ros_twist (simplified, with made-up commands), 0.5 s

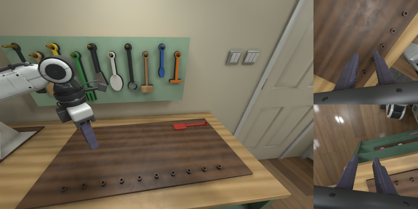R 350 -331 181, 0 -1 -100, 0 100 -1, 34. L 351 330 180, 0 0 -100, -45 -89 0, 34. Base. Head 16 29. Camera 157 25 487, 84 24 -48, 27 -96 0

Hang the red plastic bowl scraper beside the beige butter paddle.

right_twist: {linear: {x: -0.002, y: 0.000, z: 0.000}, angular: {x: 0.00, y: 0.00, z: 0.00}}
right_gripper: {position: 0.034}
left_twist: {linear: {x: 0.000, y: -0.001, z: 0.000}, angular: {x: 0.00, y: 0.00, z: 0.00}}
left_gripper: {position: 0.034}
cmd_vel: {linear: {x: 0.000, y: 0.000}, angular: {z: -0.540}}
head: {pan: 0.00, tilt: 0.00}
